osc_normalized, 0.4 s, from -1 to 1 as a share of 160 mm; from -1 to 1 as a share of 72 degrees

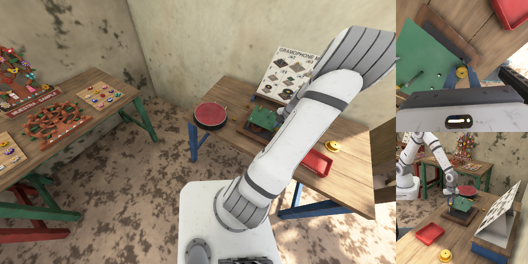R 440 -327 126, -1 0 -100, -99 -16 1, 26. Base. Camera -3 147 740, 58 -2 -81, -4 -100 0

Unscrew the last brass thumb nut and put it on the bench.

[0.002, -0.001, -0.001, 0.006, -0.005, 0.639, 1.00, 0.000, 0.000, 0.000]
